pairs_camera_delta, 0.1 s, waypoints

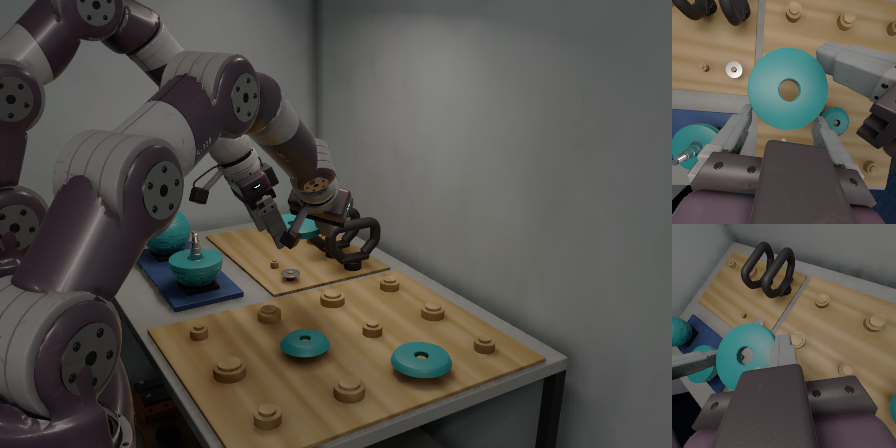R -15 5 1183, 10 41 91, 94 25 -22, 0. L -112 12 1184, 36 81 47, 43 30 -85, 86. Base. Camera 579, 1 -94 -33

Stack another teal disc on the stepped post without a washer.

R: position x=-58 y=-17 z=+24 rotation rx=+0.8 ry=-3.5 rz=-0.4 | L: position x=-47 y=-13 z=+15 rotation rx=-0.1 ry=-1.4 rz=-0.5 grip=-2 | base forward=+0 left=-1 turn_left=+0.0
